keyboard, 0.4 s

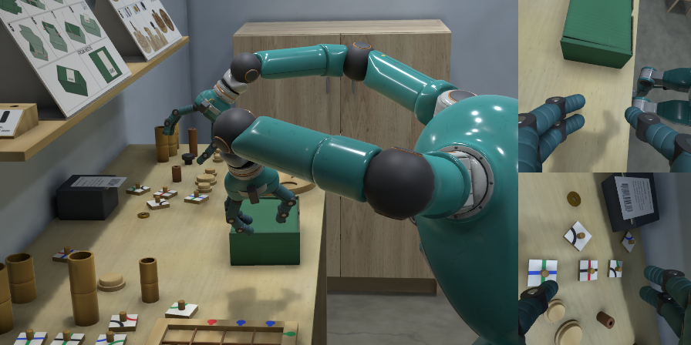R -193 492 1889, -65 76 4, -72 -63 28, 86, tips 0 -57 146, 12 48 147, -12 44 147. L -6 494 1344, 16 82 54, 98 -19 -1, 40, tips 0 30 145, 12 -28 147, -12 -28 147. Base. Camera 635, -1 29 96, 100 3 0

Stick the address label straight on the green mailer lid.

R> a61 r10 w48 i12 e9 j10 x30 thumb 0 12 0 index 0 -14 0 middle 0 -14 0 L> a1 s3
